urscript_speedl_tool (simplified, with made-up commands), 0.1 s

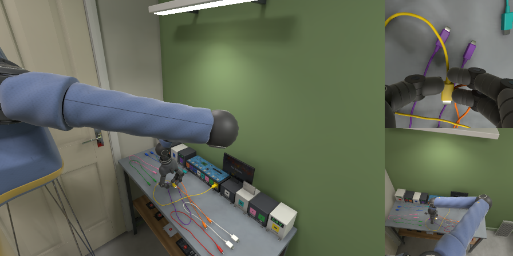R -103 767 891, 17 98 13, 79 -21 58, 6, tips 0 -18 159, 15 7 161, -15 15 161. Base. Camera 814, 1 41 91, 100 -1 0

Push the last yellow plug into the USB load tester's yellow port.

speedl(in_tool([-0.003, 0.009, -0.066, 0.00, 0.06, -0.24]), a=5)
rq_move(255)
set_thumb([0.000, 0.000, 0.000])
set_index([0.000, 0.000, 0.000])
set_middle([0.000, 0.000, 0.000])
set_base([0.000, 0.000, 0.00])
